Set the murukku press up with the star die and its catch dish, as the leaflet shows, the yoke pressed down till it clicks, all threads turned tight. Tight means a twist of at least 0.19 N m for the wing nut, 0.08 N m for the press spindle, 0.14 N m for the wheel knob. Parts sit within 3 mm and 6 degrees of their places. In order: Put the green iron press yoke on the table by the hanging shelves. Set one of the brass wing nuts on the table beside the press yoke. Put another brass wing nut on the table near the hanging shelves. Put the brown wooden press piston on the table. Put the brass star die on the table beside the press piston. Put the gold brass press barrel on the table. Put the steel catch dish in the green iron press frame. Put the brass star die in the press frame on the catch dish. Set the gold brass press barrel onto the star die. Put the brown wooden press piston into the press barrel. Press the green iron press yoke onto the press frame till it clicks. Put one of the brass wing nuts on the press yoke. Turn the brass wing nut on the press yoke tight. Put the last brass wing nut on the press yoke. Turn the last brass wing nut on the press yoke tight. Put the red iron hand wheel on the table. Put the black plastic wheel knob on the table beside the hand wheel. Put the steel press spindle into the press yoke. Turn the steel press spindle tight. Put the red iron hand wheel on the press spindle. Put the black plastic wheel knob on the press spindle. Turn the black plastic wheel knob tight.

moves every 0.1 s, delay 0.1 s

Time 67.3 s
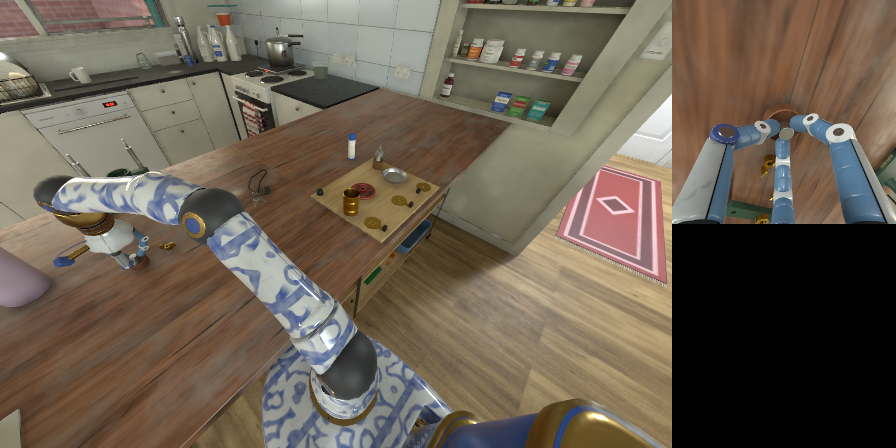C546 R358630345482597514450479584017t500486644i516507646m485507646e448565317 E454546

R500480500
R501474499t500499501i501501500m499501500
R500475499t500497502i501502500m499502500
R500484500t500496502
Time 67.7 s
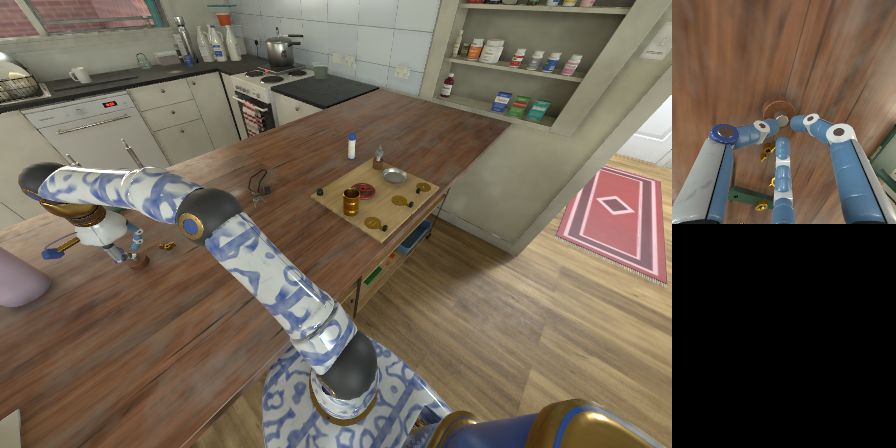C546 R358622345482597514450479584019t500485644i517508646m484508646e448564316 E454546

hold
R500499500t500498501m499501501
hold
hold
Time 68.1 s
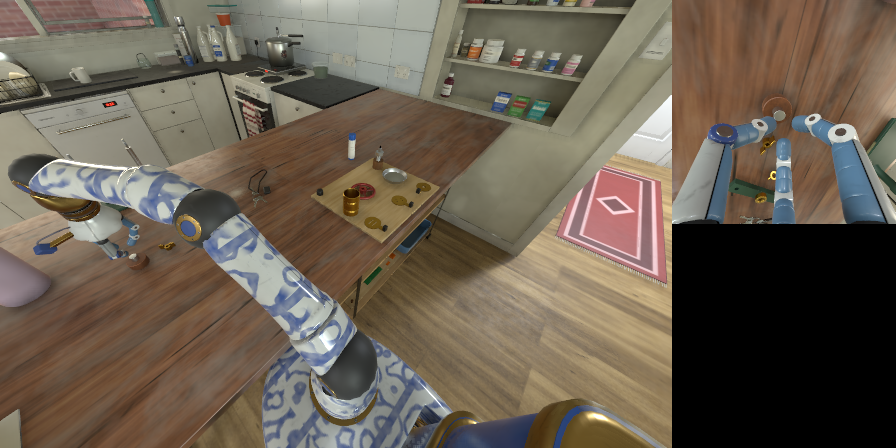C546 R358619345482597514450479584023t500481646i517509646m483509646e448564315 E454546

Rt500499500
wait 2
R506489505t500499500i501501500m499501500
R513479511
R526476521500504501500
R537479529500508501500
